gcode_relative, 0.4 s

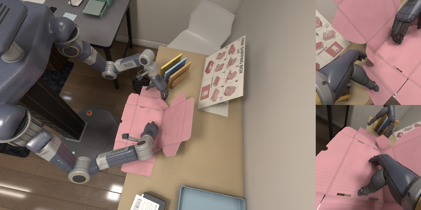R 500 -44 796, -12 6 -99, 19 98 4, 96, tips 16 -11 123, 21 106 124, 4 108 125, -13 107 122, -28 104 102. L 504 190 846, -13 -14 -98, -93 35 7, 96, tips 15 12 123, 21 -106 124, 4 -106 125, -13 -107 122, -28 -104 102. Base. Camera 550 -302 1753, -2 42 -91, 98 19 7

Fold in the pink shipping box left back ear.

T1 G91 G1 X0.0 Y0.0 Z0.0 A0.0 B0.0 C0.0 S87.7
T1 M100 (thumb) -0.7 -0.9 -0.8
T1 M100 (middle) 0.4 -2.6 0.0
T2 G91 G1 X-6.5 Y-38.8 Z2.5 A2.0 B-4.1 C-11.0 S96.0
T2 M100 (index) -0.1 0.1 1.0
